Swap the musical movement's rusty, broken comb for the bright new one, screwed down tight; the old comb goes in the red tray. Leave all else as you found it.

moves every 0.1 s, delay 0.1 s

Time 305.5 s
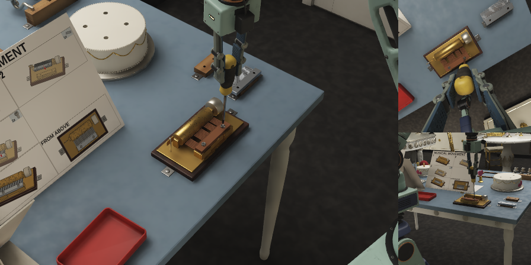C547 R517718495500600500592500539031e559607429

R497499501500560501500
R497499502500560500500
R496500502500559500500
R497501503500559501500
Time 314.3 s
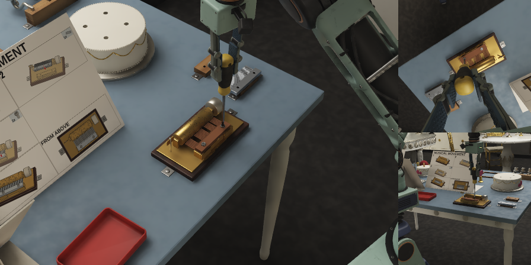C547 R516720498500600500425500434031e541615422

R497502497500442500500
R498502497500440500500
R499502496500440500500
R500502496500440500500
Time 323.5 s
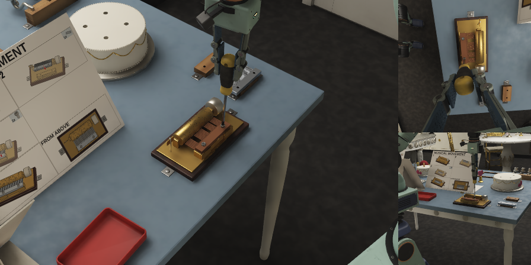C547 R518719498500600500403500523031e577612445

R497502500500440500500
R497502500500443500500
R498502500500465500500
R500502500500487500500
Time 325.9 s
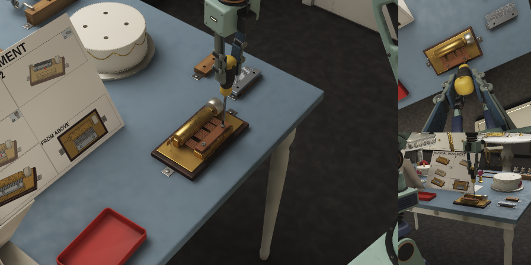C547 R518718495499600500587500549031e562606431

R496500500499560500500
R496500501500559500500
R497499502500559501500
R497500502500559501500
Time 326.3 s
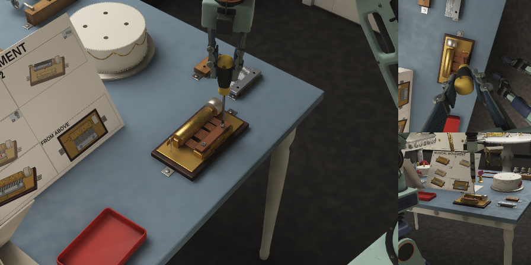C547 R516718495500600500592500462031e556608428

R498500503500559500500
R498500503500559500500
R499500504500559500500
R500500504500558500500
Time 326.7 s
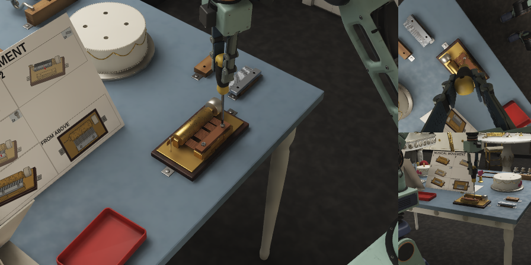C547 R515718497500600500529500404031e549610425

R501500504500560500500
R502500503500559500500
R503500502500559501500
R503500502500556500500
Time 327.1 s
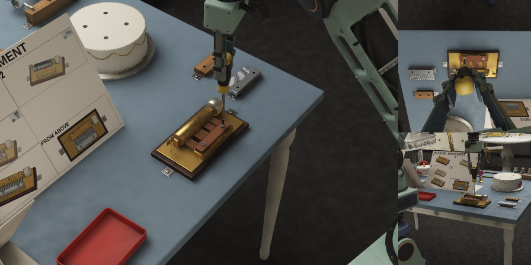C547 R516718498499600500442499418031e543613422

R502501501500534500500
R500502501500511500500
R500504500500502500500
R500505500500496500500
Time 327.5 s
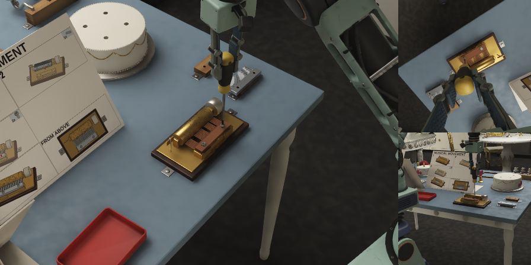C547 R516719499500600500420500440031e541615422

R499504499500475500500
R497502498500453500500
R497502497500442500500
R498502497500440500500
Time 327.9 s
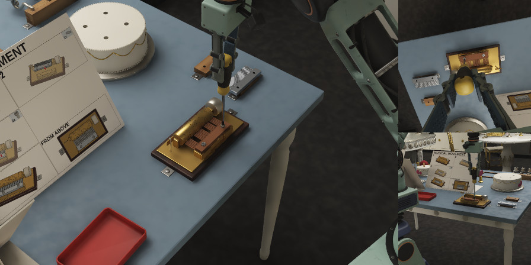C547 R515719498500600500466500406031e544613423

R499502496500439500500
R500502496500439500500
R501502497499440500500
R502502497499439500500
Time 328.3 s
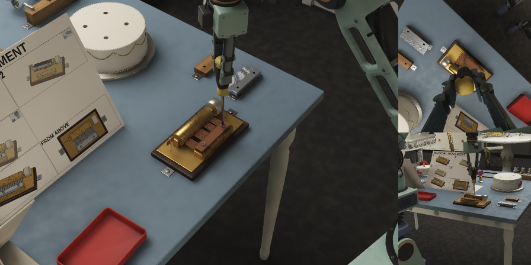C547 R515719496500600500553500415031e550610426

R503502497500439500500
R503502497500440500500
R504502498500440500500
R504502499499440500500
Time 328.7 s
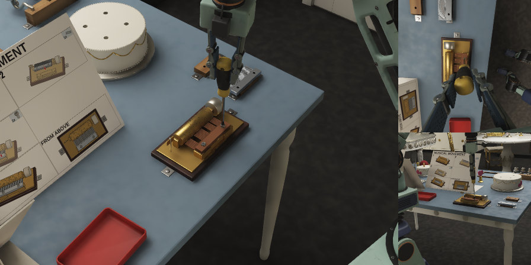C547 R517719495500600501599500488031e557607429

R504502500499439499500
R504502501500440499500
R504502501500440500500
R504502502500444500500
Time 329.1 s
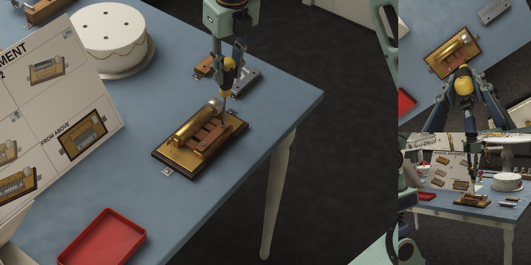C547 R518719495500600500570500571031e564607433

R502502501500465499500
hold
R500502500500497500500
R501502500
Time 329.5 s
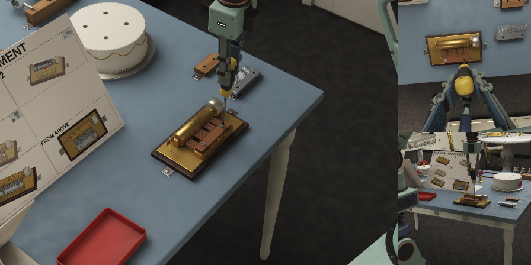C547 R519719495500600500545500589031e566607434

hold
R500501499
R500496499
R500492499500504500500
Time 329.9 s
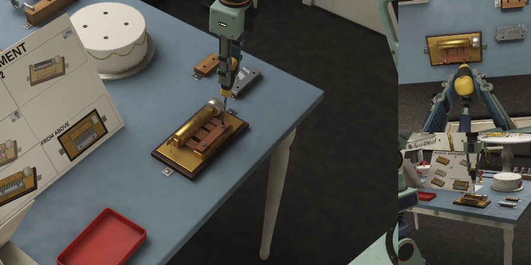C547 R519719495500600500545500589031e566607434

R496492497499524500500
R492497492499545500500
R487500488500555500500
R485500485500557500500
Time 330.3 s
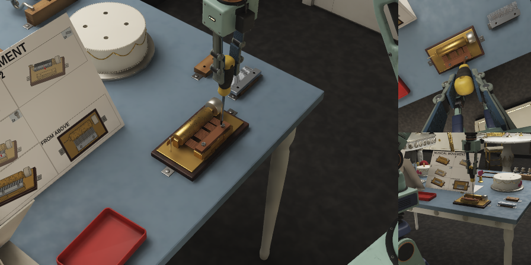C547 R516717492500600500586500551031e562606430

R483500483500557500500
R482500483500556500500
R482500484500557501500
R484501486499557501500
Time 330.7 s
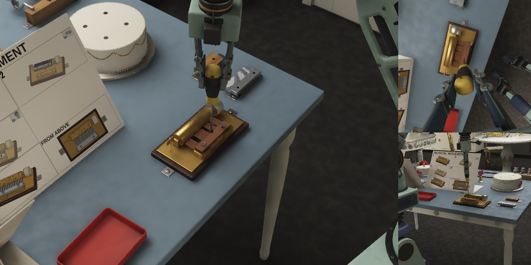C547 R508717485500600500595500468031e554605422

R487502490499558501500
R491502495500558500500
R496501500500557500500
R499500503500557500500
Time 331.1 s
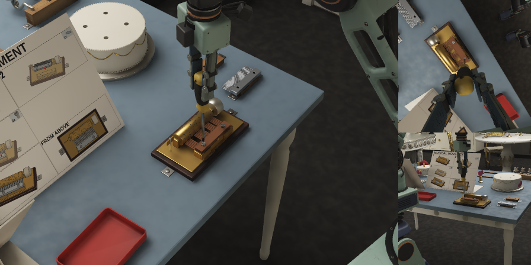C547 R504718482500600500536500407031e547607417

R501500504500556500500
R502501503500557500500
R502500503500557500500
R502500503500553500500
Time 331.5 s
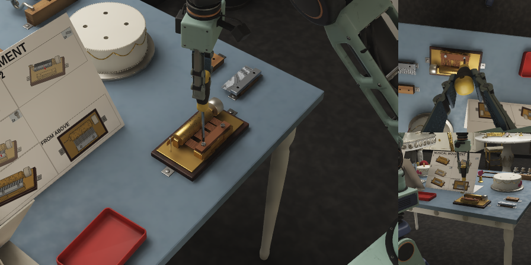C547 R505718484500600500452500412031e542610414

R502500502500533500500
R501500500500512500500
hold
hold
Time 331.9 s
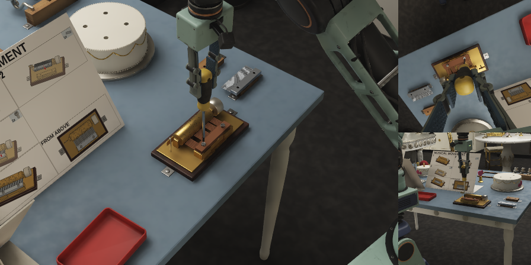C547 R505718484500600500428500430031e540611413

R500502500
R500504499
R500506499
R499507499500496500500
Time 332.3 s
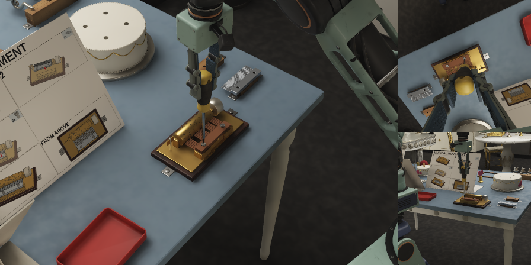C547 R505719484500600500429500430031e540611413

R499505499500475500500
R498504498500453500500
R498503497500442500500
R498503497500440500500
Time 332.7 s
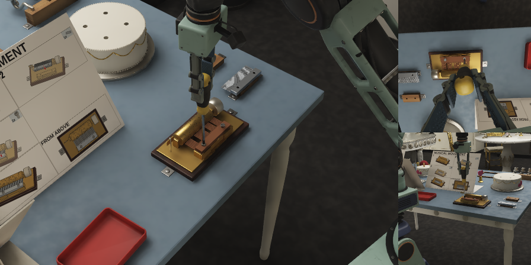C547 R505720483501600500480501402031e543610415

R499503497499441500500
R500503497499440501500
R501503496499440501500
R502503496500440501500
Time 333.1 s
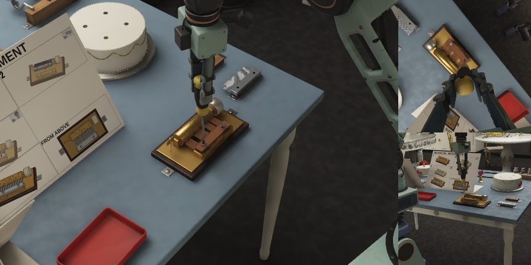C547 R505720481500600500563500422031e548607419

R502503497500440500500
R503503498499440500500
R503503499499440500500
R504503499499441500500
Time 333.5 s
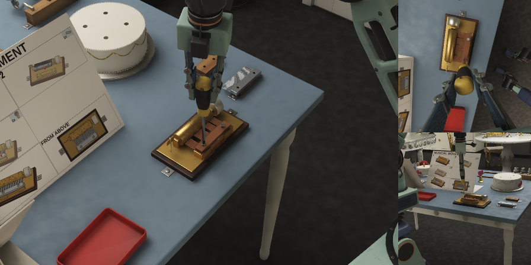C547 R506720480500600500600500502031e555605423

R504503500499441500500
R504503501499440500500
R503503501500440500500
R503503502500440500500
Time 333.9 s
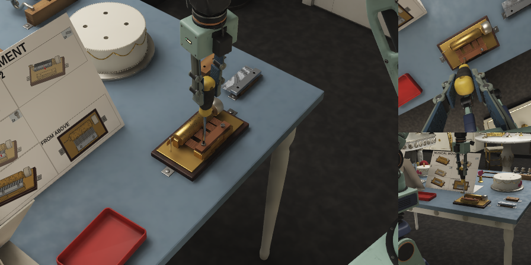C547 R508720481500600501562500579031e561604427

R502503503499440500500
R501503504499439500500
R501503503500439500500
R500503503500440500500
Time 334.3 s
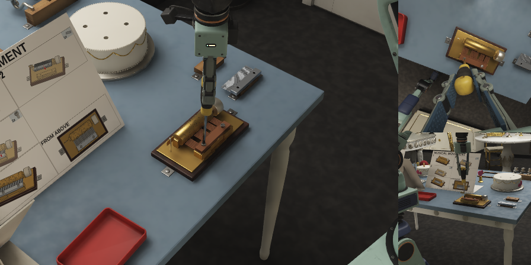C547 R508720482500600500477500597031e566606432

R499503503500440500500
R498503503500440500500
R498503503500440500500
R497503503500440500500
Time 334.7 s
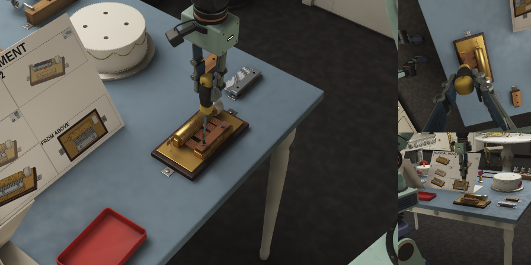C547 R507720483500600501409500542031e570608438

R497503502499441500500
R496503501500440500500
R497503499500440500500
R497503499500445501500
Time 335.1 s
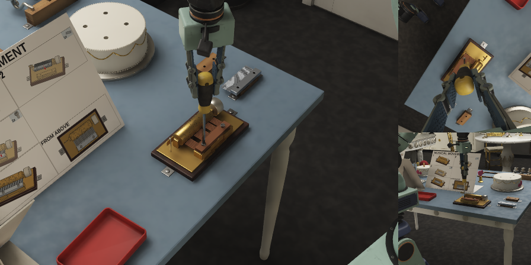C547 R506720484501600501411501455031e574612444

R498503500499465501500
hold
hold
hold
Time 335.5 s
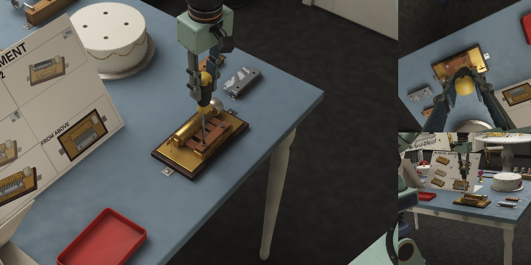C547 R505720484500600500428500430031e576613446

R500499500
R500495500500504501500
R502494500500524501500
R503497500499547500500
R503500501499557500500
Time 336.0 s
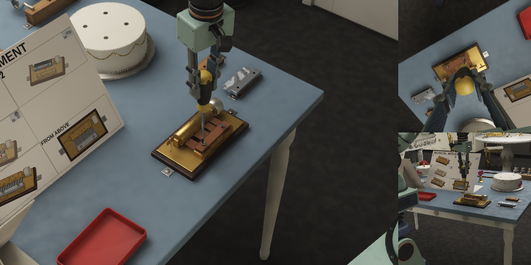C547 R506718484500600500413500450031e575611443

R504499501500559500500
R505499499500560500500
R503499498500560500500
R502500497499559500500
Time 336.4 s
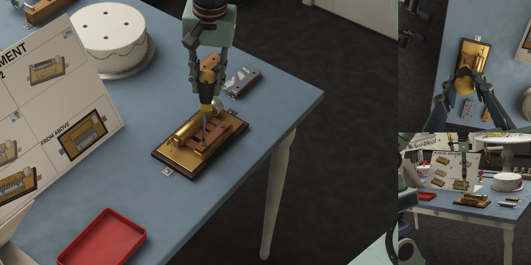C547 R508718484500600500407500537031e571607437

R502500496500559500500
R502500496500559500500
R500499496500559500500
R499500497499559500500
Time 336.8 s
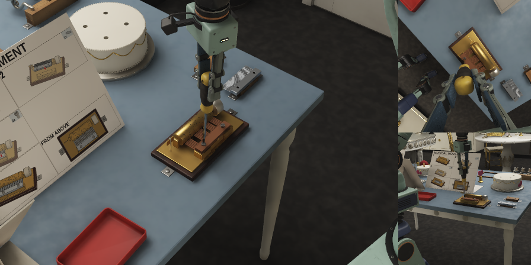C547 R508718482500600500470500595031e566605431

R499500497499559500500
R498500497500559500500
R497499497500558500500
R496500497500558501500
